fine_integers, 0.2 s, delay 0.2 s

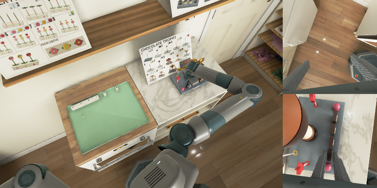R 175 -725 933, -7 -18 -98, -84 54 -4, 20. L 560 554 1072, 0 0 -100, 0 -100 0, 128. Base. Camera 119 8 2063, 25 -38 -89, -85 -52 -2
17534,-72514,93314,14349,-26220,1926,1992,55951,55362,107183,-31402,8,30,12800,0,0,0

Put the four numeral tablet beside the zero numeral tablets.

17445,-72547,94814,14346,-26212,1920,1992,55934,55380,107161,-31412,10,15,12800,6,-6,1
